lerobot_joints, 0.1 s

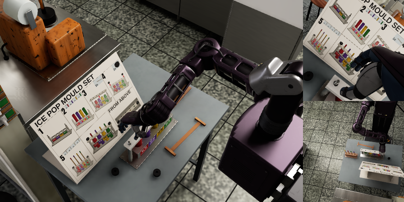R joints 83 12 -105 108 39 -72 101, 455 107 188, -3 13 -99, 98 19 0, 45, tips 12 11 105, 18 68 105, 4 68 105, -11 68 102, -23 70 92. Torso joints 762. Base. Camera -35 510 1220, 41 -44 -80, -72 -69 1
{"j1.pos": 83.3, "j2.pos": 12.3, "j3.pos": -105.2, "j4.pos": 108.4, "j5.pos": 39.3, "j6.pos": -71.6, "j7.pos": 101.2, "grip.pos": 55, "thumb_x.pos": 12.4, "thumb_y.pos": 10.9, "thumb_z.pos": 104.8, "index_x.pos": 17.5, "index_y.pos": 68.0, "index_z.pos": 105.1, "middle_x.pos": 3.7, "middle_y.pos": 68.0, "middle_z.pos": 105.1, "ring_x.pos": -10.9, "ring_y.pos": 68.5, "ring_z.pos": 101.8, "little_x.pos": -22.8, "little_y.pos": 69.8, "little_z.pos": 91.7, "t1.pos": 762.0, "forward.pos": 0.0, "left.pos": 0.0, "turn_left.pos": 0.0}

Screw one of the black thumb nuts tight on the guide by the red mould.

{"j1.pos": 82.0, "j2.pos": 2.1, "j3.pos": -107.4, "j4.pos": 98.9, "j5.pos": 39.7, "j6.pos": -71.6, "j7.pos": 101.5, "grip.pos": 56, "thumb_x.pos": 12.5, "thumb_y.pos": 10.6, "thumb_z.pos": 104.8, "index_x.pos": 17.5, "index_y.pos": 67.7, "index_z.pos": 105.0, "middle_x.pos": 3.7, "middle_y.pos": 68.1, "middle_z.pos": 105.1, "ring_x.pos": -10.9, "ring_y.pos": 68.7, "ring_z.pos": 101.8, "little_x.pos": -22.7, "little_y.pos": 69.5, "little_z.pos": 91.7, "t1.pos": 760.5, "forward.pos": 0.1, "left.pos": -0.2, "turn_left.pos": 0.0}
